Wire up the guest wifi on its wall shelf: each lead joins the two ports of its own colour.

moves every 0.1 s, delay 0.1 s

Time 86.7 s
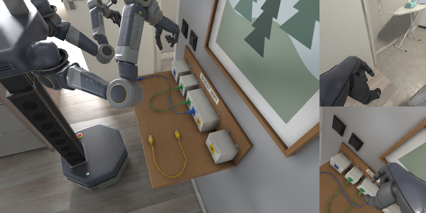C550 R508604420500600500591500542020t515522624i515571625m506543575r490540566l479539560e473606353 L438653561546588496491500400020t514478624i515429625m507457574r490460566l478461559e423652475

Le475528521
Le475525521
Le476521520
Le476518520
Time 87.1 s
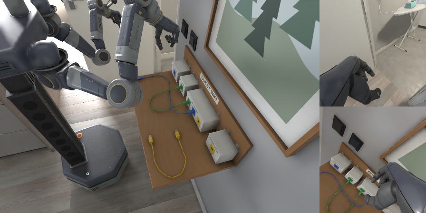C550 R508604420500600500591500542020t515522624i515571625m506543575r490540566l479539560e473606353 L438653561547588496491500400020t514478624i515429625m507457574r490460566l478461559e412665485

Le476516520
Le476514520
L499500500
Le493503505
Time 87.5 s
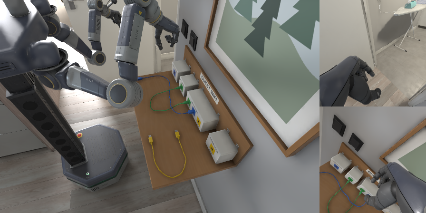C550 R508604420500600500591500542020t515522624i515571625m506543575r490540566l479539560e473606353 L438653561546588496491500400020t514478624i515429625m507457574r490460566l478461559e402671494

hold
hold
hold
R499500500
R499505503500497502500
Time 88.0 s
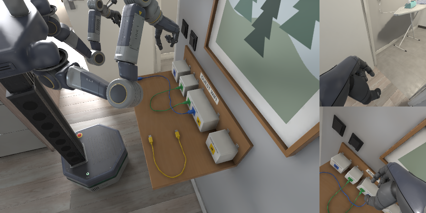C550 R508604420500600500591500542020t515522624i515571625m506543575r490540566l479539560e473606353 L438653561547588495491500400020t514478624i515429625m507457574r490460566l478461559e400672495

R498514510499491505500
R498526517498484508500e506520514
R496536525499477510500e507530520
R492546532500471512500e506538525
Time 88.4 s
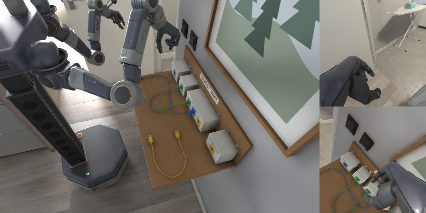C550 R507613426491600497582509557020t515522624i515571625m506543575r490540566l479539560e474610356 L438653561547588496491500400020t514478624i515429625m507457574r490460566l478461559e400672495

R486554537501467514500e504541530
R479560541502464514500e500544533
R472564543505463514500e496544534
R466565542507463514500e490545533
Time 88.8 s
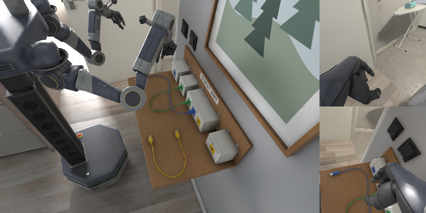C550 R498641445471595489533520592020t515522624i515571625m506543575r490540566l479539560e475633372 L438653561547588495491500400020t514478624i515429625m507457574r490460566l478461559e400672495

R461563539509466513500e486543532
R459558534510470512500
R460551527510474511500
R464541520509480508500
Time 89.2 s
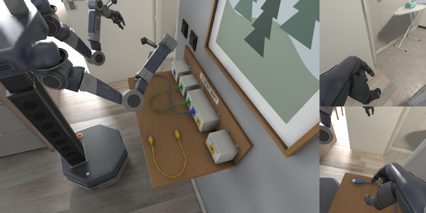C550 R483664458460591486489511599020t515522624i515571625m506543575r490540566l479539560e470646382 L438653561547588495491500400020t514478624i515429625m507457574r490460566l478461559e400672495

R472530514507486506500
R482517508505492504500
R492507502
hold
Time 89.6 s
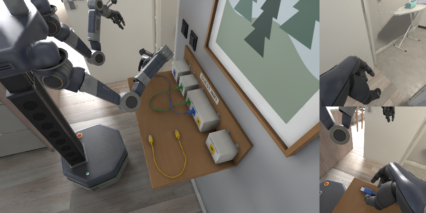C550 R472675464455588486470500595020t515522624i515571625m506543575r490540566l479539560e465655387 L438653561547588495491500400020t514478624i515429625m507457574r490460566l478461559e400672495

R500499499500500500500
hold
R499500500
R498507502
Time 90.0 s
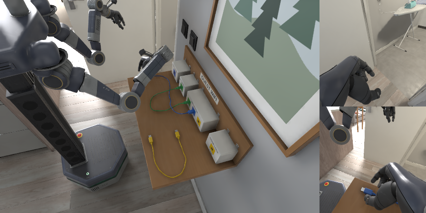C550 R472676464455588486470500595020t515522624i515571625m506543575r490540566l479539560e465655387 L438653561547588495491500400020t514478624i515429625m507457574r490460566l478461559e400672495

R498516504t500503500i500498500
R498520504m500500499
R499520502t500509498i501492498m500500498r500501499l500500499
R499517501500501500500t500501500i500499500m500501500r500501500l500500499
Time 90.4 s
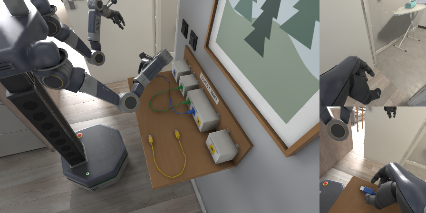C550 R472682466455588486470500595017t515525624i515570625m506543574r490540566l479539560e463657388 L438653561547588495491500400020t514478624i515429625m507457574r490460566l478461559e400672495

R499513499t501506499i501495499m500500499r500500499
R499508499t500498501i500502501m500500501r500500501l500500501
R499505499t500502501i500498501
Rt499502501
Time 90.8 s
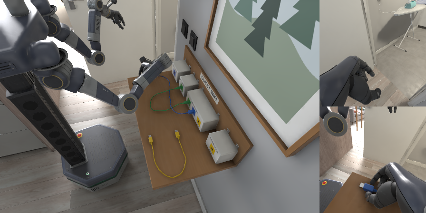C550 R472688466455588486471500596012t515529624i516567625m506543574r490540566l479539559e462659388 L438653561547588495491500400020t514478624i515429625m507457574r490460566l478461559e400672495

Rt499504500i499496500
Rt499506500i500494500
Rt499506500i500494500
R498500500t499506500i501494500
